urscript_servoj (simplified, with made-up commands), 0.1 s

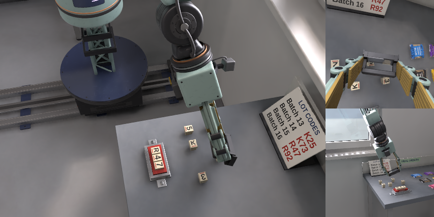R joints -15 47 107 -75 -8 10, 900 285 101, 42 26 -87, 90 -20 38, 83. Torso joints 157. Camera 1249 54 836, -54 13 -83, 21 98 1
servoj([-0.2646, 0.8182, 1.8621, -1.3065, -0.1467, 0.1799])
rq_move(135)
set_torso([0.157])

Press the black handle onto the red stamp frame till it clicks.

servoj([-0.3189, 0.8049, 1.8522, -1.2083, 0.0562, 0.0440])
rq_move(149)
